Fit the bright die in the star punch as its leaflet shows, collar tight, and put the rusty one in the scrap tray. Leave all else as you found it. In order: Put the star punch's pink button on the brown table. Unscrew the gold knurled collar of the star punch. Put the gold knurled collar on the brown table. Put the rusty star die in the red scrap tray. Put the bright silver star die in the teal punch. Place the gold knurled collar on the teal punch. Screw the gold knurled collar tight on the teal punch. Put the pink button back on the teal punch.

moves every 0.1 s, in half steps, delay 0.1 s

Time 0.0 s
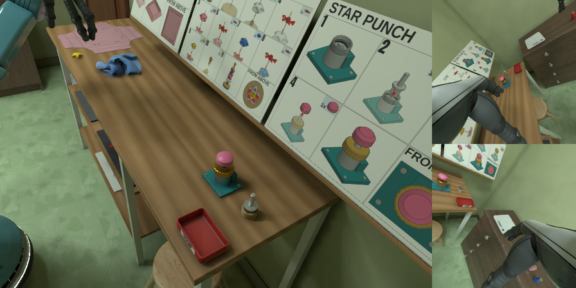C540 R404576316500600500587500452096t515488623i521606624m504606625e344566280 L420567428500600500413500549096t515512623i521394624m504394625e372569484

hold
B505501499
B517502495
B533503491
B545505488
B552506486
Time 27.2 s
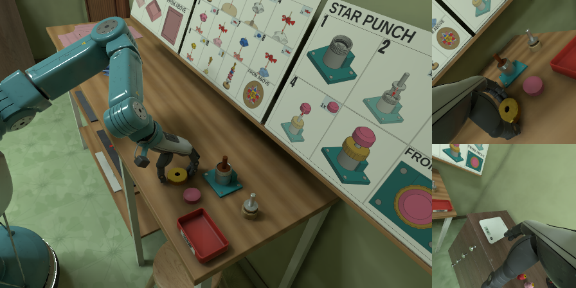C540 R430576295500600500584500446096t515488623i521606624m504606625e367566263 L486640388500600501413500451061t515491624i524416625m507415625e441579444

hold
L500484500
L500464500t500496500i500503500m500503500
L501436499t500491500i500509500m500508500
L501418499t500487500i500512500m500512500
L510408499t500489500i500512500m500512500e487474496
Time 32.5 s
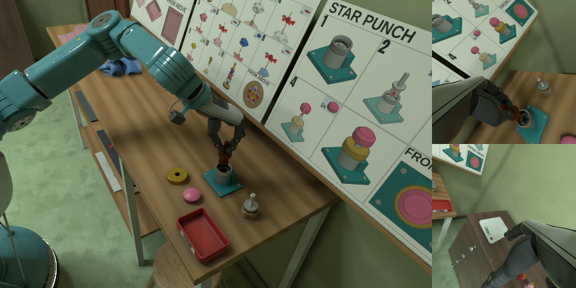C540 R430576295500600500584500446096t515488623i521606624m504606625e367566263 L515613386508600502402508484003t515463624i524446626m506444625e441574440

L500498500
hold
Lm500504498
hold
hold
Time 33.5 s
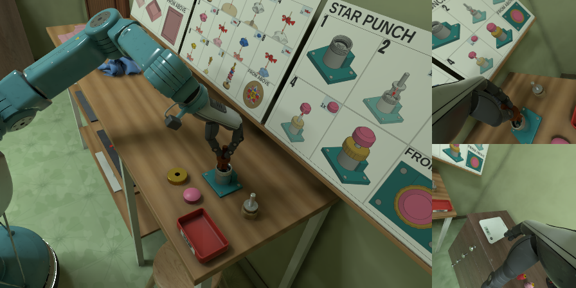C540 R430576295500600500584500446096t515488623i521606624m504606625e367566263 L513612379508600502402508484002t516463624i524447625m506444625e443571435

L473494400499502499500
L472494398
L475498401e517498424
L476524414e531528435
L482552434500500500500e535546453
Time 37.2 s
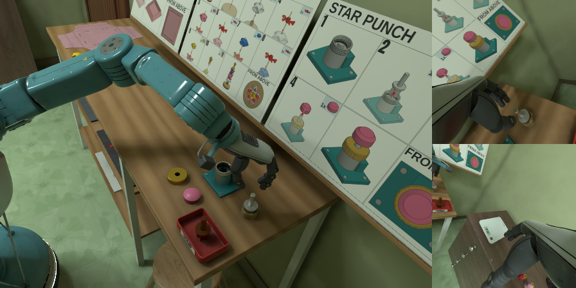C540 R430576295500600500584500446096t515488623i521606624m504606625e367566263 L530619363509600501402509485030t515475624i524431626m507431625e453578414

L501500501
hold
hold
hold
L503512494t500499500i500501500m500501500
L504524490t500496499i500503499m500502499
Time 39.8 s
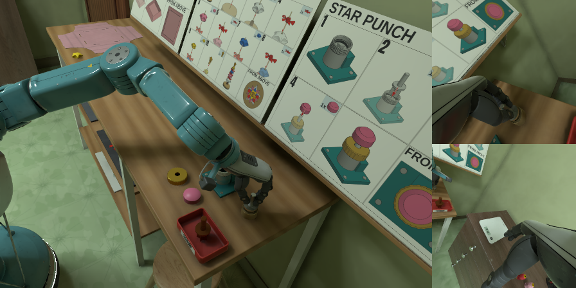C540 R430576295500600500584500446096t515488623i521606624m504606625e367566263 L531630362509600501402509485004t515463624i524445626m507443625e455583414

L500498500
L500486500
L500470500
L500456500
L499448501
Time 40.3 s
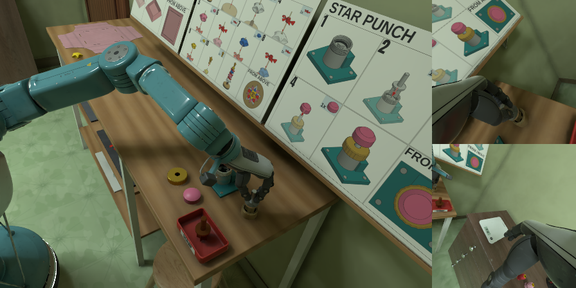C540 R430576295500600500584500446096t515488623i521606624m504606625e368566263 L531626362509600501402509485003t515463624i524446626m507443625e454582414

L493436510
L483430523
L467452549
L453486572
L450506581
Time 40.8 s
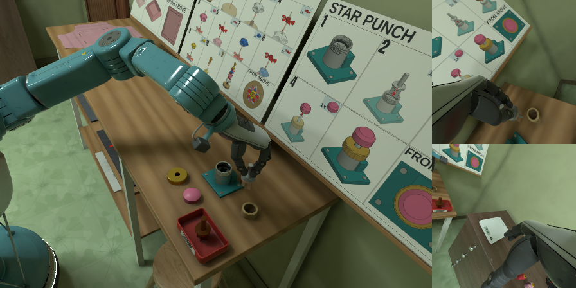C540 R430576295500600500584500446096t515488623i521606624m504606625e367566263 L526613369509600501402509485003t515463624i524446626m507443625e451576419

L452508573
L460506557
L472506540
L484504524e493518527
L492502514
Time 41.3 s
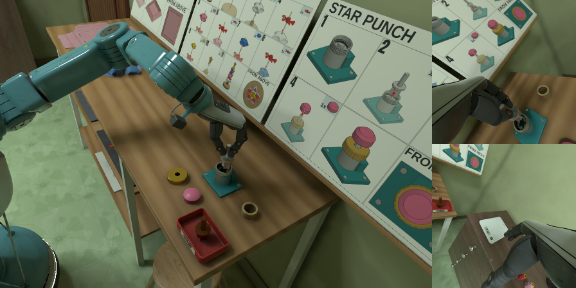C540 R430576295500600500584500446096t515488623i521606624m504606625e367566263 L516614385509600501402509485003t515463624i524446626m507443625e445580439

L496500507
L497498503501500501500
hold
L500500500
hold
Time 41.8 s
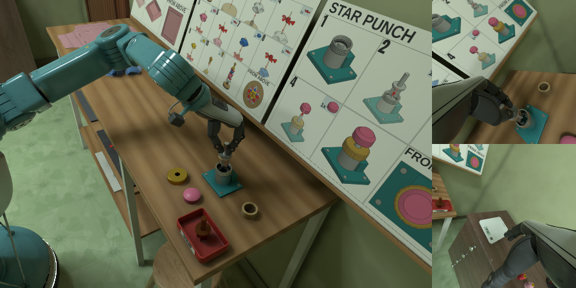C540 R430576295500600500584500446096t515488623i521606624m504606625e367566263 L515614386508600502402509485003t515463624i524446626m507443625e445582441

hold
hold
L500500500500494500500
L500500500499488499500
L500500497499480499500
L500502497499476499500
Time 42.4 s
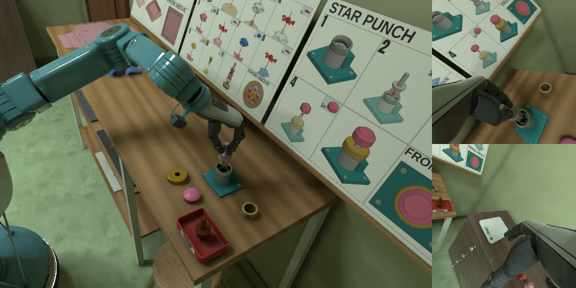C540 R430576295500600500584500446096t515488623i521606624m504606625e367566263 L515615386509600502403509479003t515463624i524446626m507443625e445581440

L501502499500478497500
L500502500501482499500
L500500500500488500500
L499498499500494500500
hold
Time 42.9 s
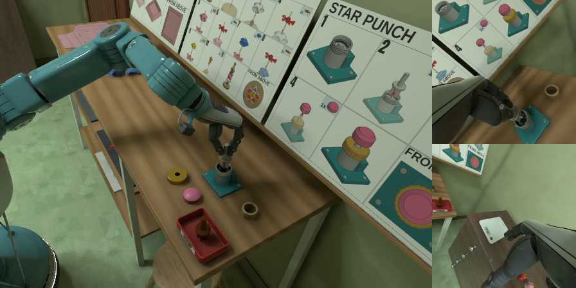C540 R430576295500600500584500446096t515488623i521606624m504606625e367566263 L515615386509600503407510464003t515463624i524446626m507443625e446579436

L500500500500498500500
L500500500
hold
hold
L500508500
L500518500499498501500
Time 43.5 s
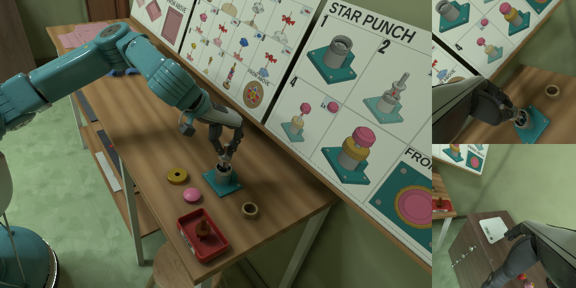C540 R430576295500600500584500446096t515488623i521606624m504606625e367566263 L515615386509600503408510462003t515463624i524446626m507443625e446579435

L500522500
L500516500t502491497m499504498
L500512500
L500510500
L500506500
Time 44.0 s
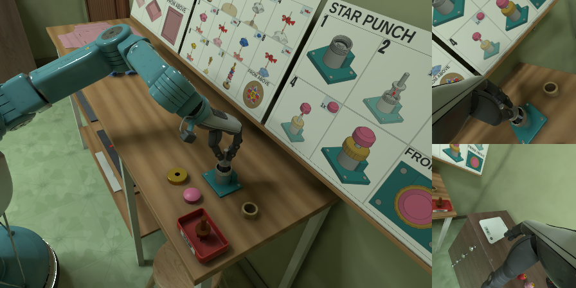C540 R430576295500600500584500446096t515488623i521606624m504606625e367566263 L515620386509600503408509461003t516462624i524446626m506443625e447580436

hold
hold
hold
L500508500
L500516500
L500520500
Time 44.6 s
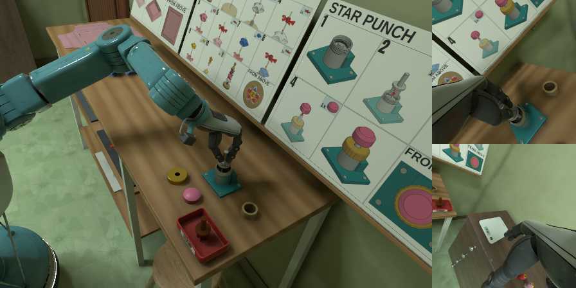C540 R430576295500600500584500446096t515488623i521606624m504606625e367566263 L515621386509600502408509461002t516462624i524446625m506443625e447581436

L499520499t501494499i499503499
Lt500498500i500501500m500501500
L500504500t500501500i500499500m500499500
Li500499500m500499500
Lt500502500i500498500m500498500
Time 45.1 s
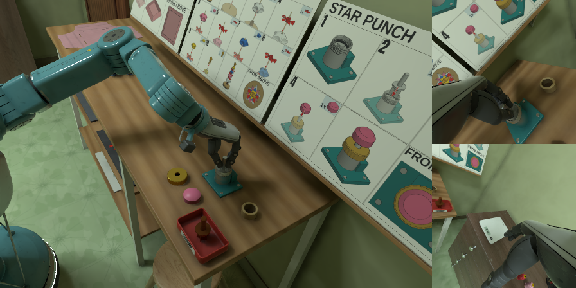C540 R430576295500600500584500446096t515488623i521606624m504606625e367566263 L515625386509600503408509461004t516463625i525446626m506442626e447582436

Lt500502500i500497500m500498500
Lt500506500i501492500m500494500
Lt500507500i499490500m500492500
Li499492500m500495500
Li499496500
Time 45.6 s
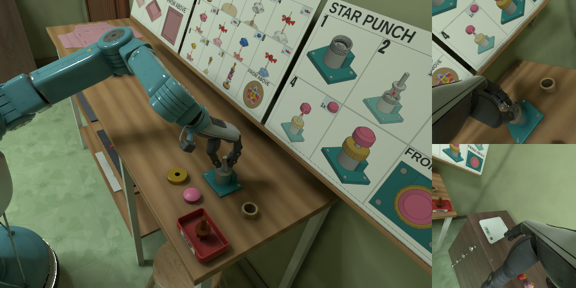C540 R430576295500600500584500446096t515488623i521606624m504606625e367566263 L515625386509600503408509461016t515468624i525438626m506437625e447582436

hold
Lt500501500
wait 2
L500482500t500505500i500496500m501496500
L497464500t500511500i500490500m501490500
L479452501500498503500t500516500i500485500m500485500
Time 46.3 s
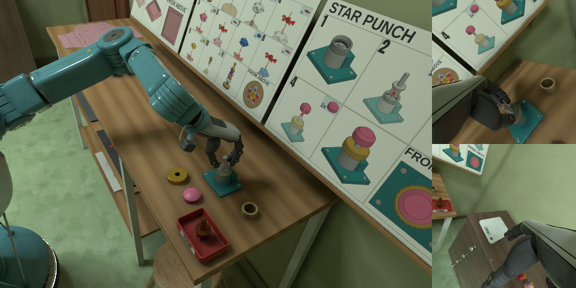C540 R430576295500600500584500446096t515488623i521606624m504606625e367566263 L515624386509600503408509461024t515472624i524434626m506434625e447581436

L456454504499494504500t500518500i500482500m500482500
L428472504497492506500
L408496507497490508500
L404520508499488510500e487514533
L411536507497488511500e493522527
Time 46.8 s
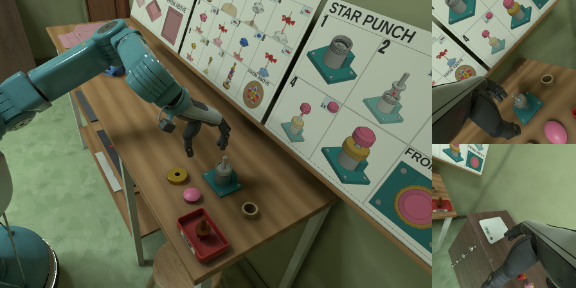C540 R430576295500600500584500446096t515488623i521606624m504606625e367566263 L501616386505600501410505457064t515492625i524413626m506414625e443578441

L438550506t500501500
L469556503
L487546501
L497528500
L500514500
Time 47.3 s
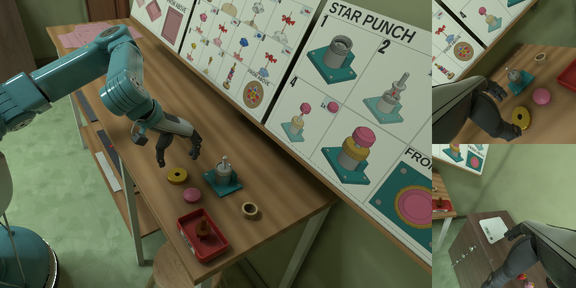C540 R430576295500600500584500446096t515488623i521606624m504606625e368566263 L487627388500600500412500452066t515494624i524413626m506413625e442584445

L500506500
L500502500
hold
hold
L499512499i500499500
L499524499t500495500i500501500m500502500
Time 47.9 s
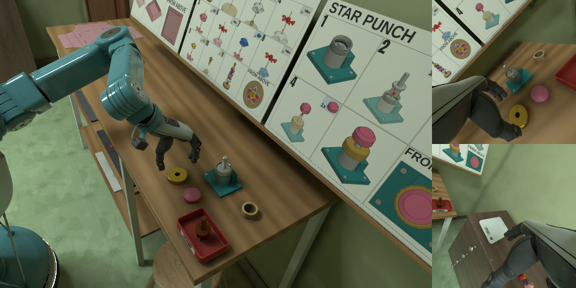C540 R430576295500600500584500446096t515488623i521606624m504606625e368566263 L487629388500600500412500452066t515494625i524413626m506413625e443584446

L499536499t500498500
L499542499t500498500i500500499m500501500
L499538499t500494500i500503500m500504500
L500528500t500499500i500499500m500501500
L499516501t500501500i500501500
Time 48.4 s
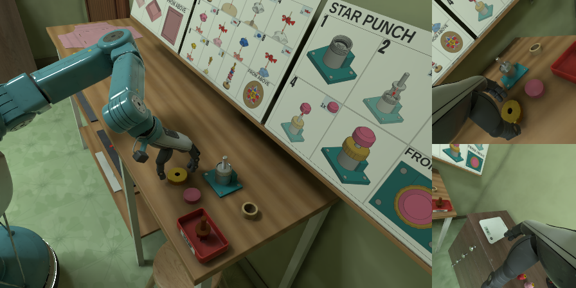C540 R430576295500600500584500446096t515488623i521606624m504606625e368566263 L486638387500600500412500452062t515491625i524414625m506415625e444587446

Lt500503500
Li500501500
Lt500498500i500503500m500503500
Lt500496500i500505500m500505500
Li500505500m500505500
Lt500496500i500505500m500505500
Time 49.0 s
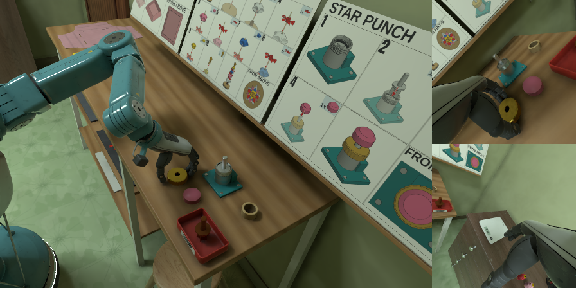C540 R430576295500600500584500446096t515488623i521606624m504606625e368566263 L486640387500600500412500452057t515490625i524417625m506418626e444587446

Lt500496500i500505500m500505500
Lt500496500i500505500m500505500
Lt500496500i500505500m500500499
Lt500500499i500501500m500501500
Lt500495499i500501499m500503499
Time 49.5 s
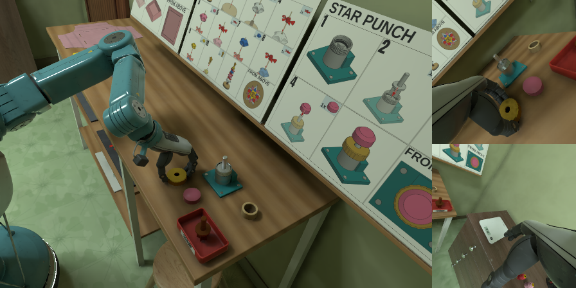C540 R430576295500600500584500446096t515488623i521606624m504606625e368566263 L486640387500600500412500452047t515486625i524424626m506423625e444587446

Lt500491499i499503499m500505499
Lt500490499i499504499m500505499
Lt501490499i499505500m500505499
Lm500506499
hold
hold
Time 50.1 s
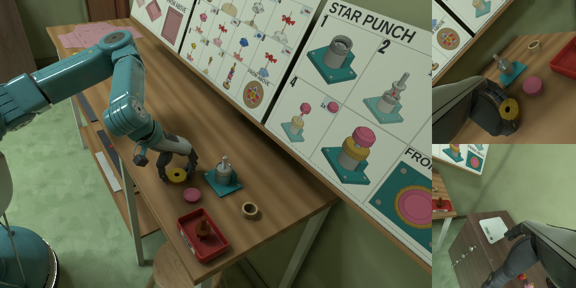C540 R430576295500600500584500446096t515488623i521606624m504606625e368566263 L486640387500600500412500452045t515484624i524424625m506425625e444587446

L501482499
L501458499
L500428500
L503408500
L524404499e497470486
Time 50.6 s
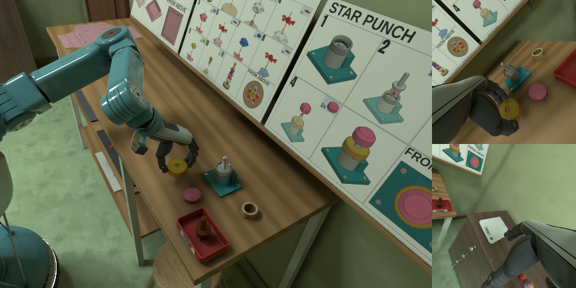C540 R430576295500600500584500446096t515488623i521606624m504606625e368566263 L486629387500600500412500452045t516484624i524424625m506425625e443585445

L548418497
L578454499
L599484497
L599502497
L582504497
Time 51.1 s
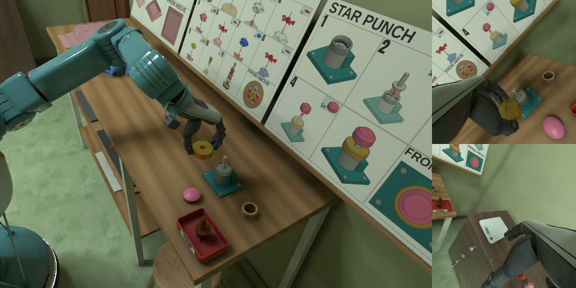C540 R430576295500600500584500446096t515488623i521606624m504606625e367566263 L504615387499600500412499452045t516484624i524424625m506425625e444578438

L555502499
L534502500t499490499m500505499
L518502499
L508502500
hold
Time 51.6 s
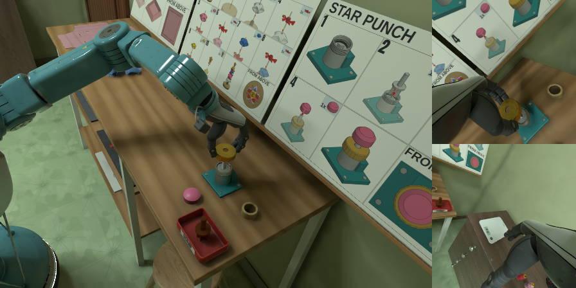C540 R430576295500600500584500446096t515488623i521606624m504606625e367566263 L515616386500600500412500452045t515484624i524424625m506425625e447577431

hold
hold
L501508501
L501516501
L501526501
L501530501
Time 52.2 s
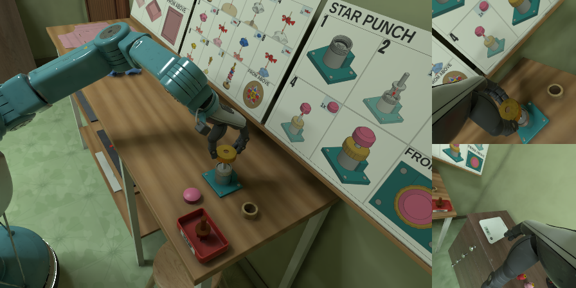C540 R430576295500600500584500446096t515488623i521606624m504606625e367566263 L516617386500600500412500452045t515484624i524424625m506425625e448578432

L500534500
L500536500
L500530500
L500522500500502500500
L500512500500516500500
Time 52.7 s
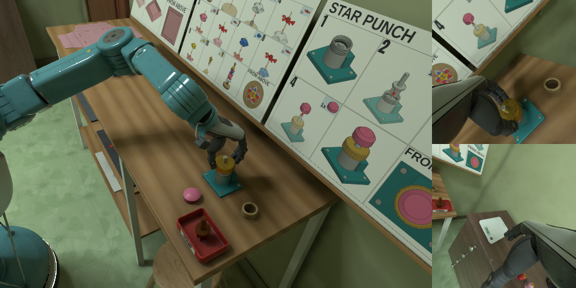C540 R430576295500600500584500446096t515488623i521606624m504606625e367566263 L516625387500600500412500452045t515485624i524424625m506425625e448581433

L501504501500530500500t502490499
L501502501500538500500e493522533
L501502501500536500500
L501502501500524500500
hold
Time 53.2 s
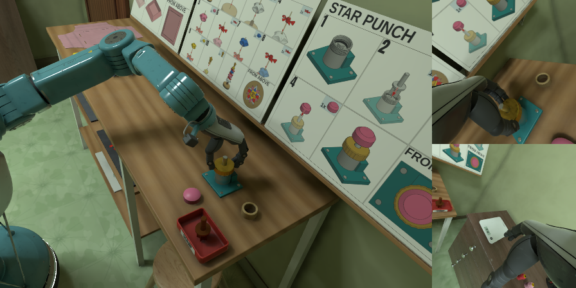C540 R430576295500600500584500446096t515488623i521606624m504606625e367566263 L516627387500600500403500475045t516485624i523425625m506426625e447584439

Lt498489498m500503499
hold
Lt499492499i500503499m500502499
Lt500497500i500501500m500501500
Lt501501500i500499500m500499500
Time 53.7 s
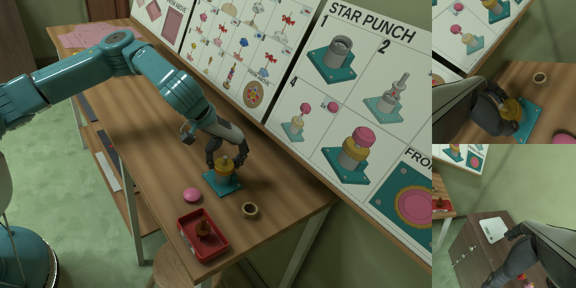C540 R430576295500600500584500446096t515488623i521606624m504606625e367566263 L516627387500600500402500478046t516486624i524424625m506426625e447585440

Lt501501500i500498500
Lt500502500i500498500m500498500
Lt500502500i500497500m500497500
Lt500504500i500496500m500495500
hold
Lt500501500i500497500m500496500
Lt499499500
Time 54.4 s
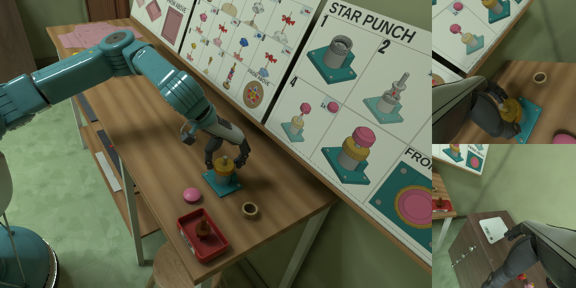C540 R430576295500600500584500446096t515488623i521606624m504606625e367566263 L516627387500600500402500479057t516491624i524419625m506420625e447585440

L499500493t499498500m500498500
L487504465500498500500
L473506436500496500500
L458504438500496500500
L445502456500496500500m500506500
L438502491500494500500m499508500
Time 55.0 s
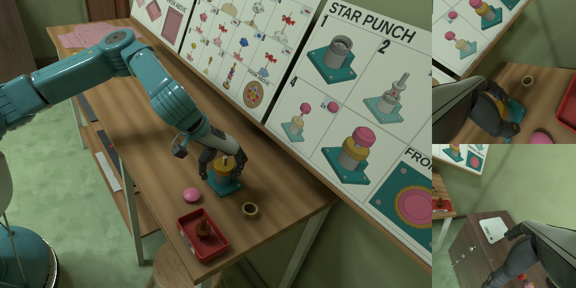C540 R430576295500600500584500446096t515488623i521606624m504606625e367566263 L511628377501600500403501477059t516489624i524418625m507411625e448582434

L441500523501492501500m499508499
L455502554500492503500m498506499
L474504571500492503500
L503506574500492503500m498498501
L524506564500492503500i500499500m498497501
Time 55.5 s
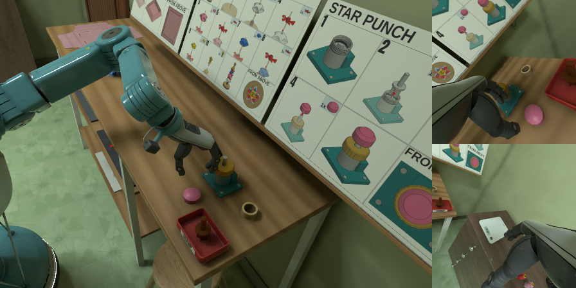C540 R430576295500600500584500446096t515488623i521606624m504606625e367566263 L499628383501600500404501472054t516489624i524419625m507422624e444584443

L548506542500492503500i500495500m500497500
L562506514501494501500i501491500m501497500e516502479
L565506477500496500500i502489501e525488455
L555502448500496500500i503490501e531478435
L530500428500496500500e528474429
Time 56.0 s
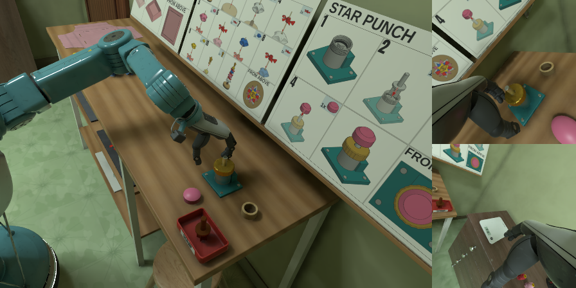C540 R430576295500600500584500446096t515488623i521606624m504606625e368566263 L510629391500600500406500466057t515489624i521415625m506418625e445586443

L507500425500496500500i502502500
L480500435499496499500i501503500
L455500452500496500500i500504500m500509500
L441500483500496500500i499504500m499510499
L438500514500494500500m498510499
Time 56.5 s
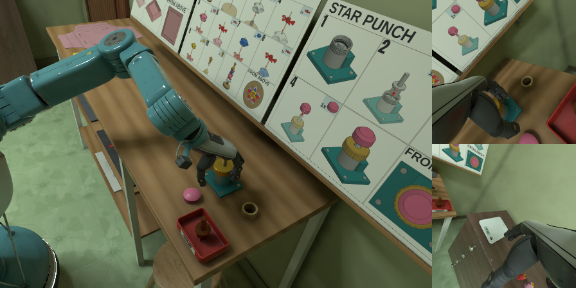C540 R430576295500600500584500446096t515488623i521606624m504606625e367566263 L511629375500600500407500463061t515489624i525415625m508411626e450580429

L449502545500492500500m498507499
L466504565499492501500m498502500
L491506571500492503500m498498501
L516506566m499497501
L542504548501494501500i500495500m500496501
